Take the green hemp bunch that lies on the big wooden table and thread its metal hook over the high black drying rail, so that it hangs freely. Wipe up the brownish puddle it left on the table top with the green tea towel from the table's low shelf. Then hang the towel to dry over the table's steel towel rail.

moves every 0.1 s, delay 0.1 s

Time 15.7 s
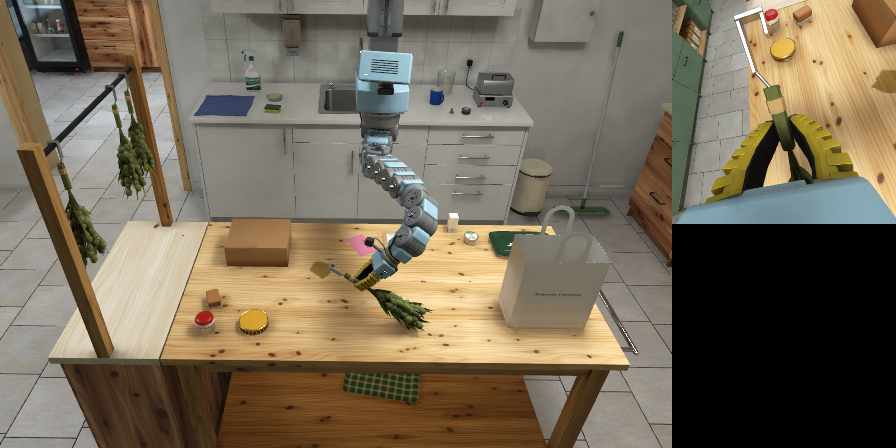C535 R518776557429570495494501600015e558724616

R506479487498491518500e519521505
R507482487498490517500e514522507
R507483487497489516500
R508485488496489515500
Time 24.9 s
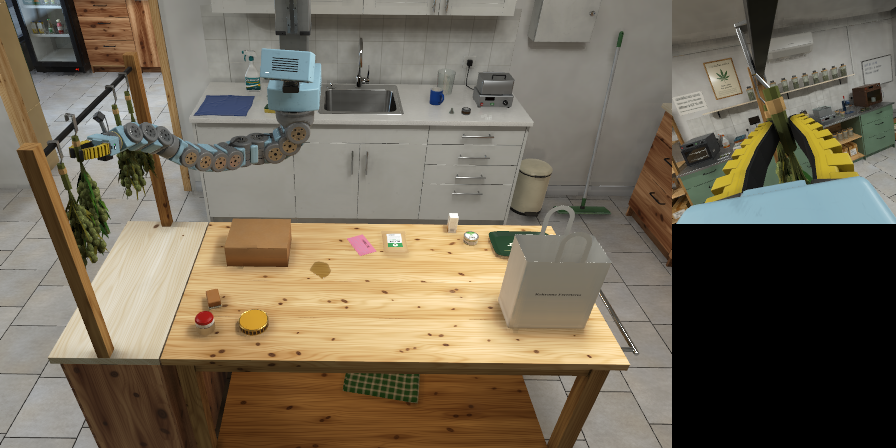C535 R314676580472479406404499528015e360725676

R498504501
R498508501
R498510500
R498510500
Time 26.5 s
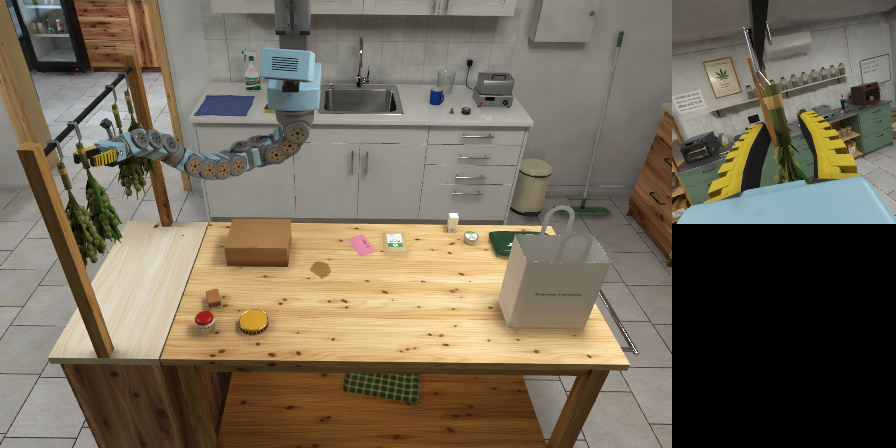C535 R317683585471479406404500529041e362735677

R543503511
R547503509500500500500
R546506509502501499500
R543507511503503499500e550509480
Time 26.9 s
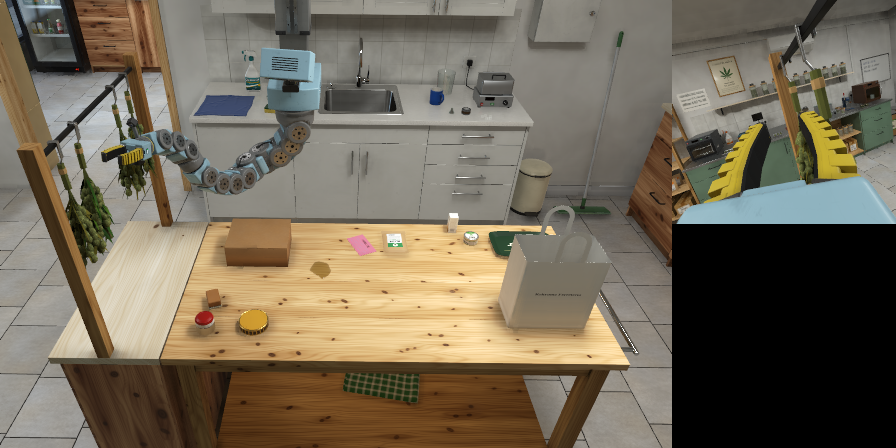C535 R336685591471480407405500530041e375746671

R540509513503504499500e557505480
R538511514504505498500e562500479
R534513514506507497500e564494478
R531514515506507497500e566489482
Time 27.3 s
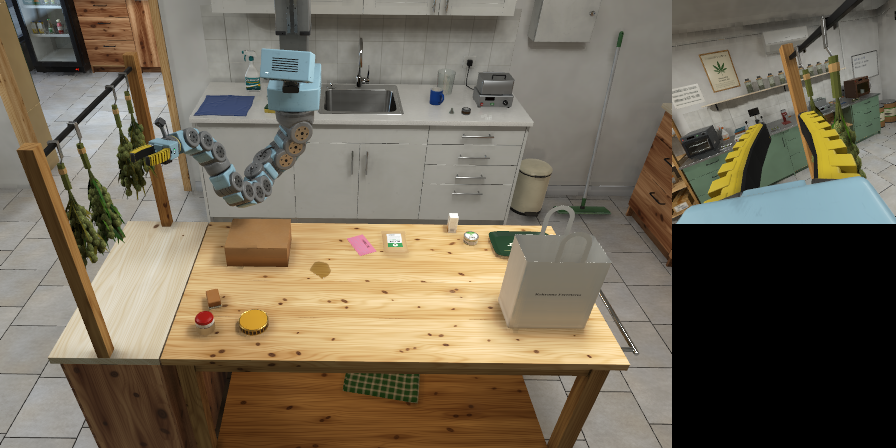C535 R354689598464485408407500537041e400750662

R530515515506507497500e564487484
R530516515507508496500e563484485
R530513515507508496500e563481488
R528514514507507497500e557482492
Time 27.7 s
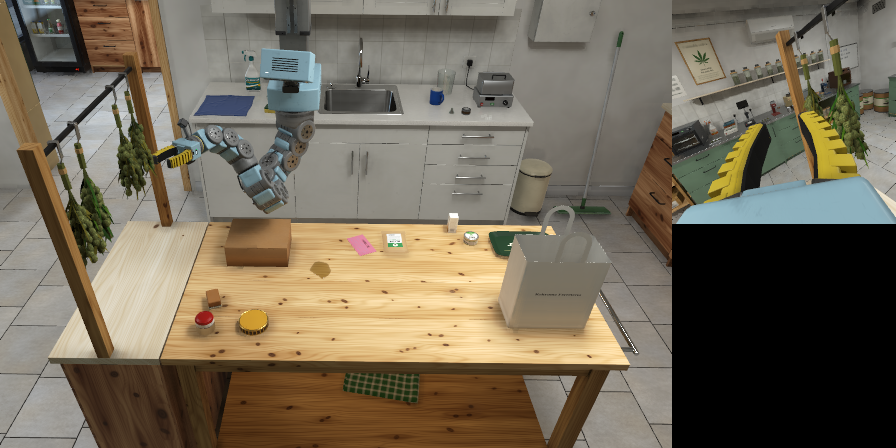C535 R367695605454494412411501546041e428745655

R517510508505505498500e535490495
hold
R500500499
hold
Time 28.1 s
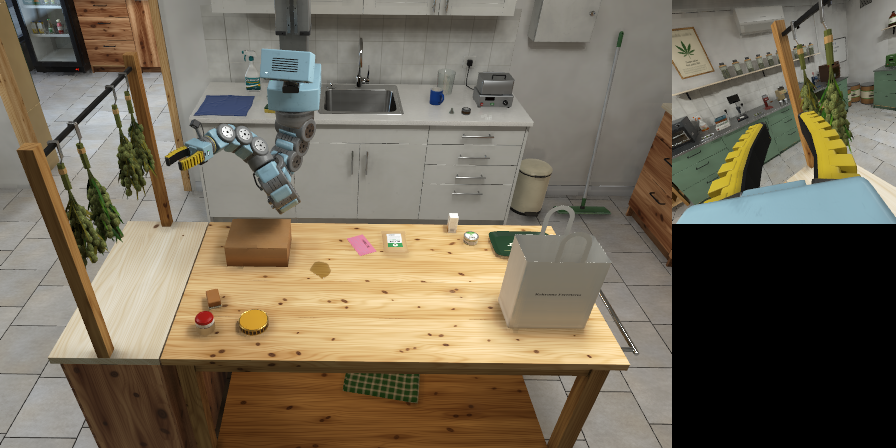C535 R372698608449500414414500551041e443740653

hold
hold
R501500500
hold
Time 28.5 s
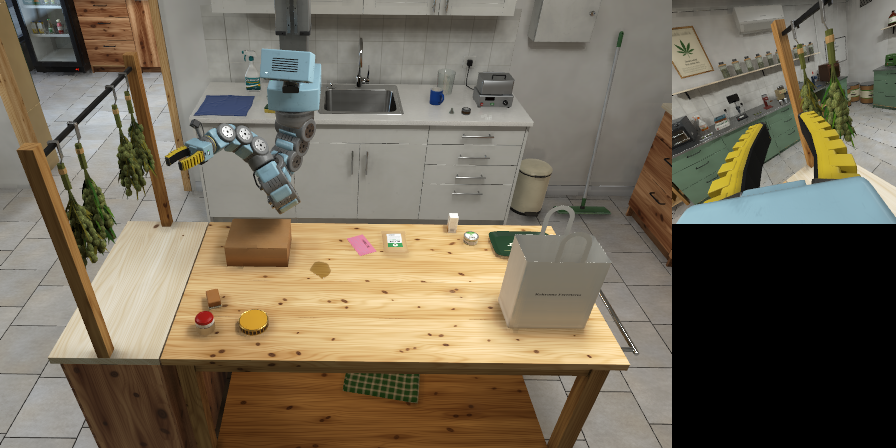C535 R373698608449500414414500551041e443740653

R501500500
hold
hold
hold
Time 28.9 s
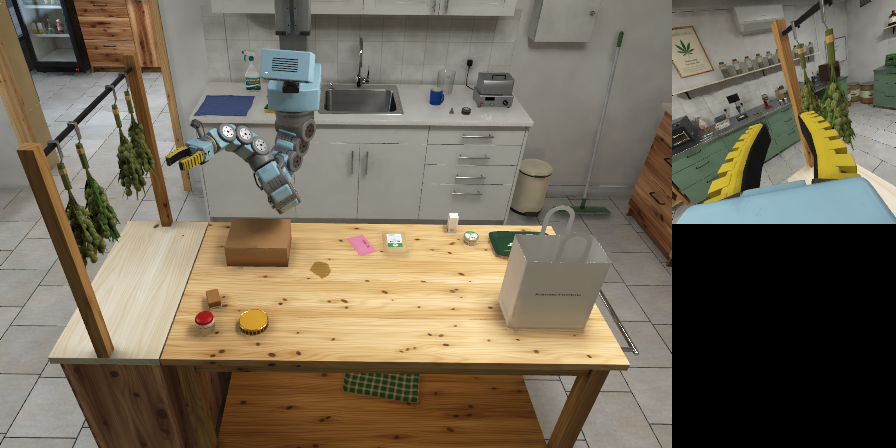C535 R373698608449500414414500551041e444740653

hold
hold
hold
hold
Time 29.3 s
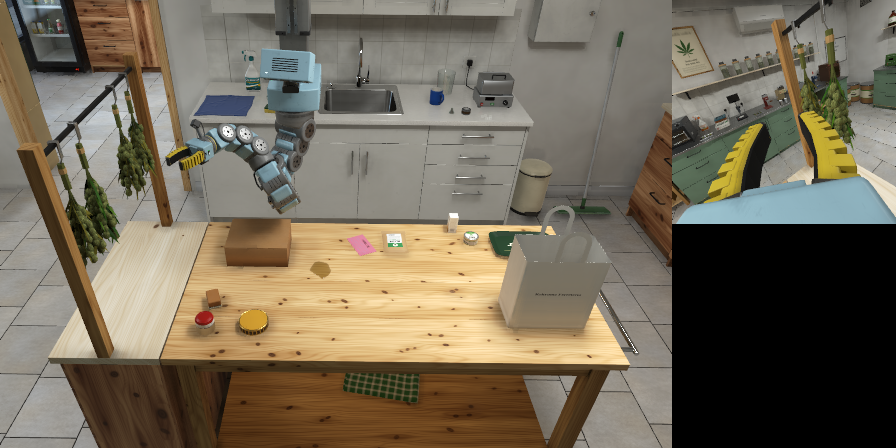C535 R373698608449500414414500551041e444740653

hold
hold
hold
hold
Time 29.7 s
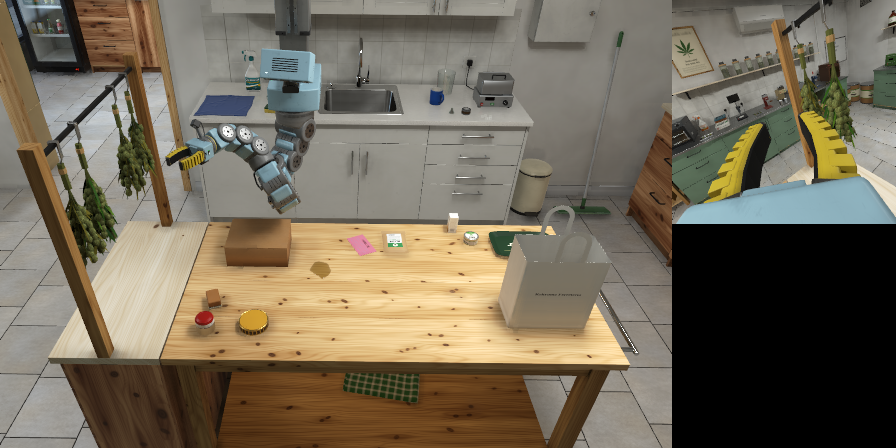C535 R373698608449500414414500551041e444740653

hold
hold
hold
hold
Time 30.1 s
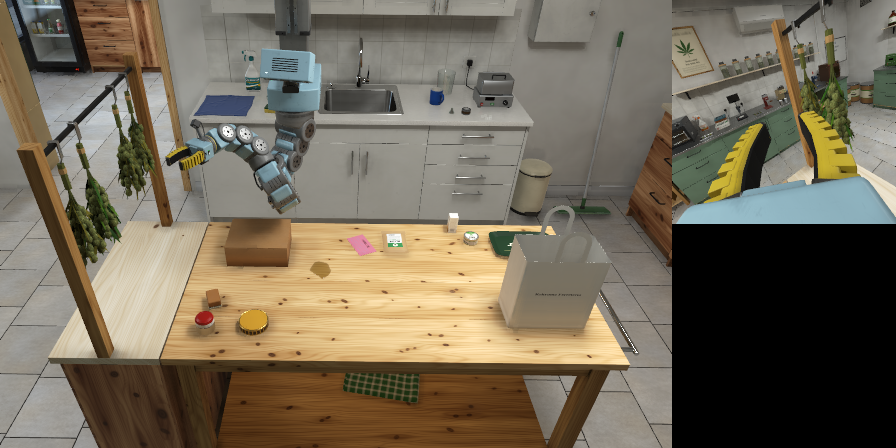C535 R373698608449500414414500551041e444740653

hold
hold
hold
B500502498
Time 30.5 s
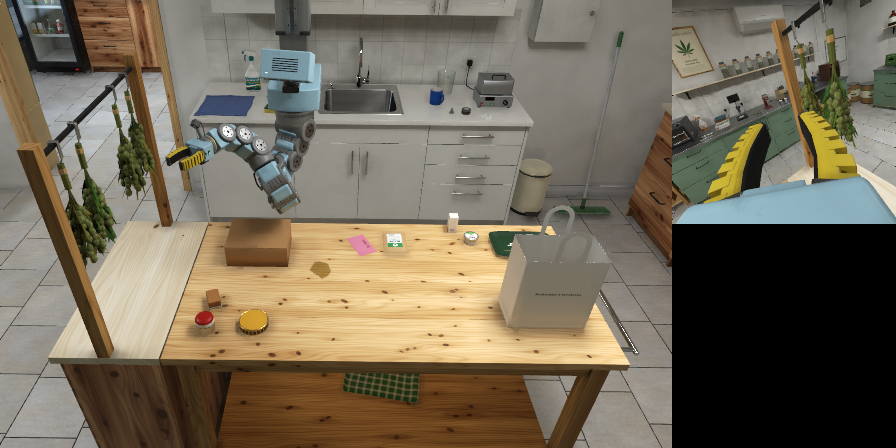C535 R373698608449500414414500551041e444740653

B500506492
B500512485
B500518477
B499524469
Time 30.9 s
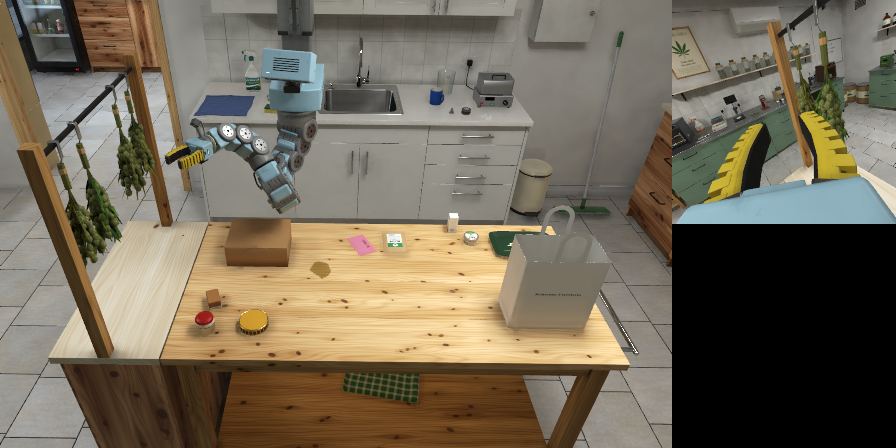C535 R371698612445500416416500555041e444740654

B498530462
B498536456
B496542450
B494547444
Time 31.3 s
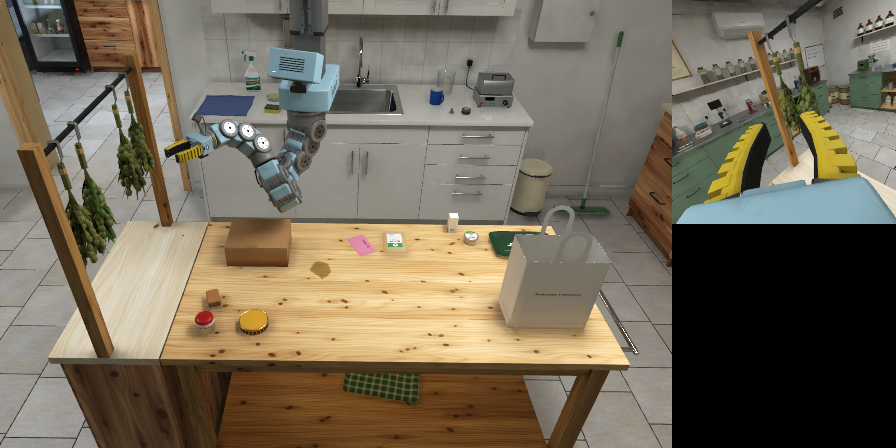C535 R367698623436500423423500564041e444740656

B491551439
B487555434
B484559430
B480562427
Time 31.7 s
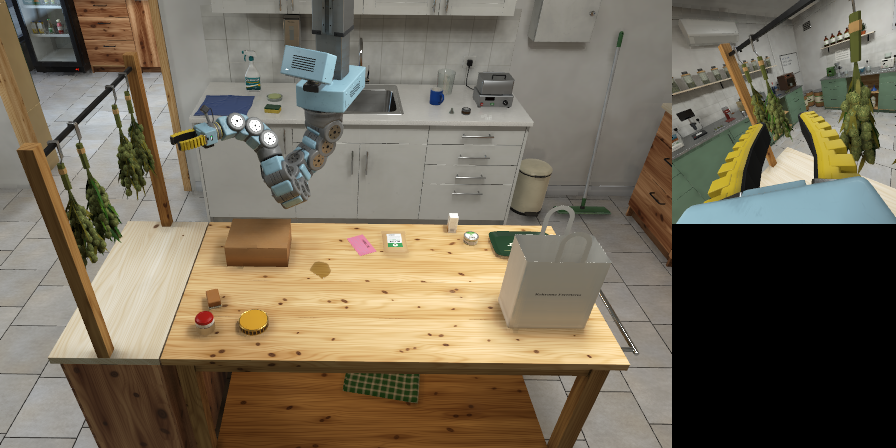C535 R366698651421500439439500579041e448740666

B475563425
B471563423
B467562422
B463560423
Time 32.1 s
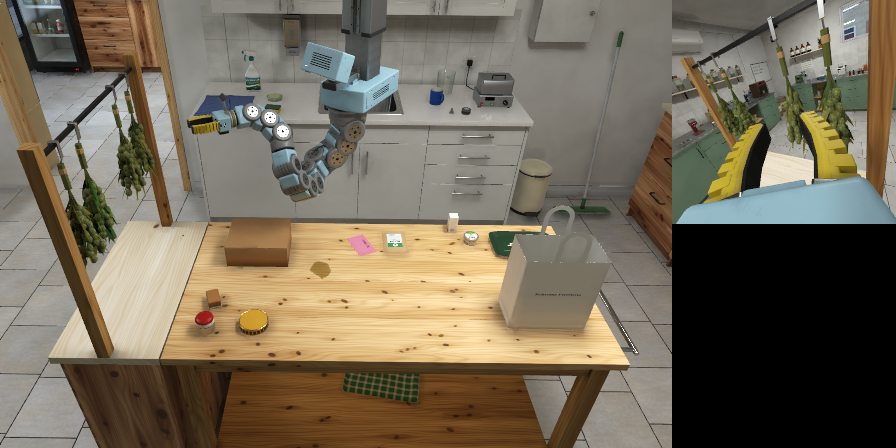C535 R372698681410500456456500590041e454740677

B459558423
B457554424
R500500500 B456549426
B456544429
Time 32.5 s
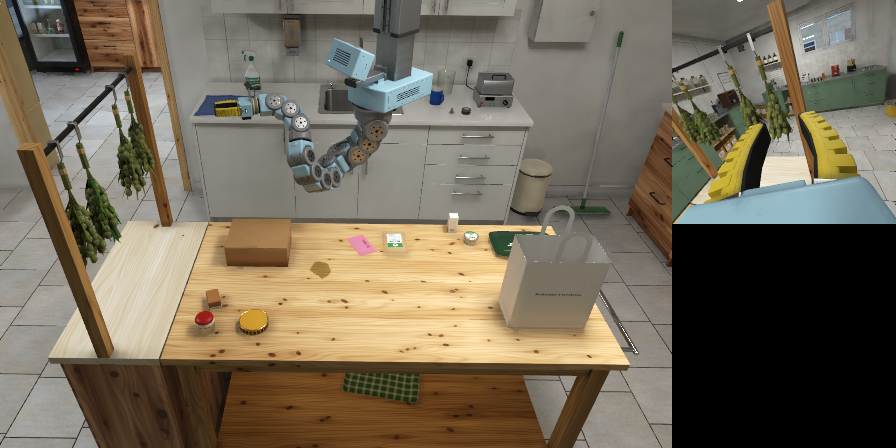C535 R387698721402500479479500598041e467740697

B457538433
B458533438
B460528442
B464523447
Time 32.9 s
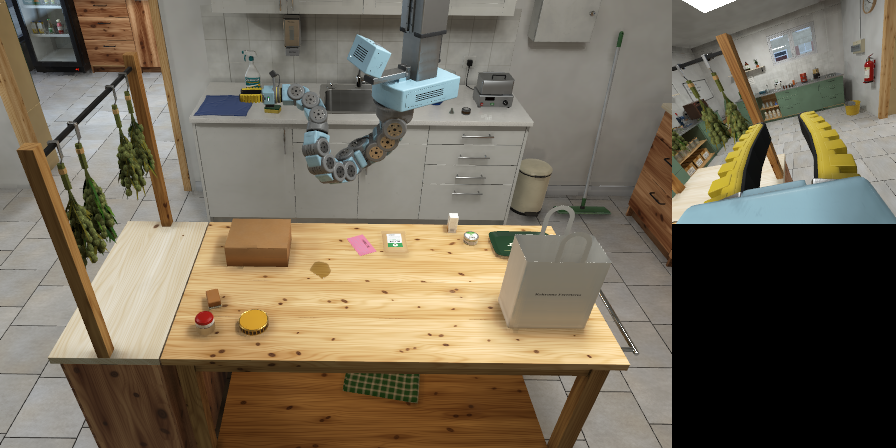C535 R407698756400500499499500600041e480740717

B468519453
B472515461
B477511467
B482508474
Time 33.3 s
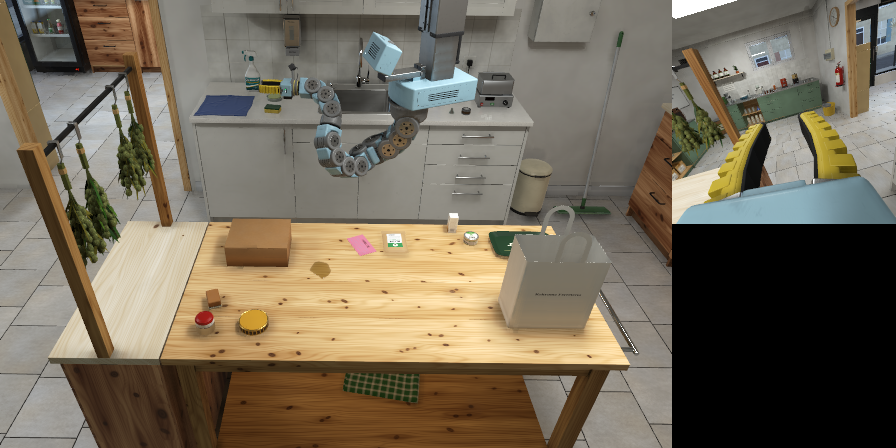C535 R425698783401500514514500599041e493740735

B487506482
B492503490
hold
hold
